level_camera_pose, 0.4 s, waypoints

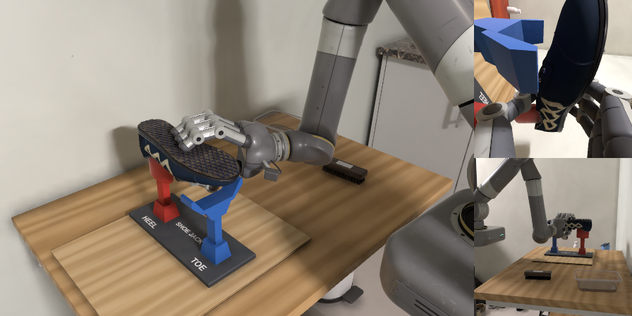R -97 389 695, -93 -9 -35, 9 -100 1, 55, tips 0 -40 175, 30 39 177, 0 39 178, -30 38 178. Base. Camera 588, 0 49 87, 100 1 0
R476597424407491465509400501055t500500500i500500500m500500500r500500500 B500500500

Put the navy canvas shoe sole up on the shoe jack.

R475605424407492465509400501041t500523495i500490498m500489498r500488497
